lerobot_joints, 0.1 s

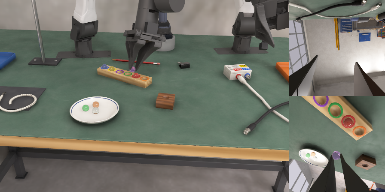R joints 39 13 101 55 113 22, 351 -132 75, 38 -19 -91, -19 94 -28, 15. L joints 6 -56 166 -9 95 -15, 344 298 137, 98 -1 -19, 6 96 27, 75. Camera 1084 -170 395, -87 8 -49, 9 100 1
{"right_j1.pos": 38.6, "right_j2.pos": 13.2, "right_j3.pos": 101.1, "right_j4.pos": 55.0, "right_j5.pos": 112.7, "right_j6.pos": 22.2, "right_grip.pos": 20, "left_j1.pos": 5.9, "left_j2.pos": -55.7, "left_j3.pos": 166.0, "left_j4.pos": -9.2, "left_j5.pos": 95.4, "left_j6.pos": -14.6, "left_grip.pos": 100}

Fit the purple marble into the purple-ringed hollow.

{"right_j1.pos": 43.3, "right_j2.pos": 4.6, "right_j3.pos": 110.7, "right_j4.pos": 52.3, "right_j5.pos": 110.3, "right_j6.pos": 25.8, "right_grip.pos": 7, "left_j1.pos": 5.9, "left_j2.pos": -55.7, "left_j3.pos": 166.0, "left_j4.pos": -9.2, "left_j5.pos": 95.4, "left_j6.pos": -14.6, "left_grip.pos": 100}
